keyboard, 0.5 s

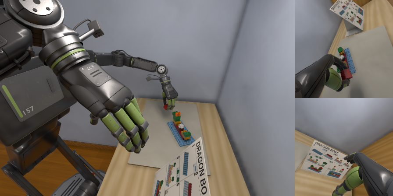R -63 211 218, 0 100 0, 91 0 -41, 96, tips 15 -12 123, 21 106 124, 4 106 125, -13 107 122, -28 104 102. L 117 529 732, 0 100 0, -43 0 90, 26, tips 15 -25 124, 23 -65 126, 6 -66 125, -10 -42 56, -22 -42 51. Base. Camera 648, -1 54 84, 100 1 0

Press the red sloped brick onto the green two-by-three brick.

L> a32 f14 s59 e46 x15
